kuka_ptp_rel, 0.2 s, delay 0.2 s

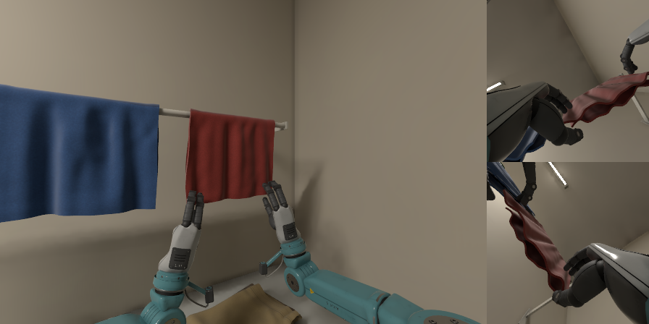R joints 100 17 -99 40 -92 -79 164, 749 -157 1233, 78 23 58, -61 8 79, 45, tips 15 17 124, 21 77 125, 4 77 125. L joints 99 15 -96 70 -83 -80 118, 679 37 1221, 81 -5 59, 58 22 -78, 45, tips 15 -17 124, 22 -77 126, 5 -77 125. Torso joints 199. Base. Head -8 0. Camera 205 -13 1325, 99 -14 0, -14 -99 0

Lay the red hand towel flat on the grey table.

R: PTP_REL {A1 0.58, A2 0.16, A3 0.17, A4 0.34, A5 0.09, A6 0.62, A7 -0.09}
R: GRIP(45.5)
L: PTP_REL {A1 0.46, A2 0.11, A3 0.35, A4 0.25, A5 0.28, A6 0.57, A7 -0.17}
L: GRIP(44.7)
